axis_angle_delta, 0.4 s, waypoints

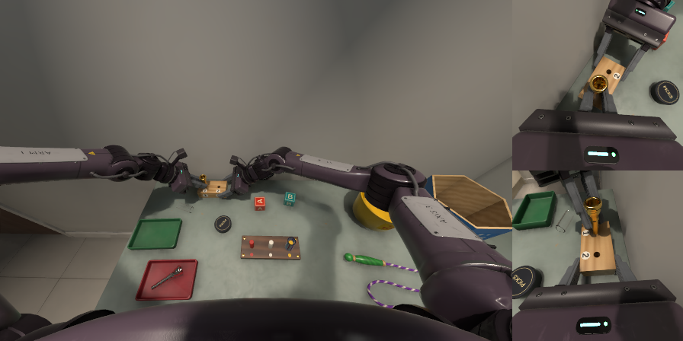R 526 129 26, 1 79 -62, 100 -2 0, 60. L 525 203 60, 26 -57 -78, -91 -41 0, 14. Base. Camera 133 1 601, 65 -1 -76, -1 -100 0

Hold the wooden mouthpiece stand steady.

right position: 0.0 0.0 0.0; rotation: -0.36 -0.93 0.02 0.2; gripper: 8.5
left position: -0.1 0.0 0.0; rotation: 0.74 0.58 -0.35 0.1; gripper: 4.5
base: 0.0 0.0 0.0
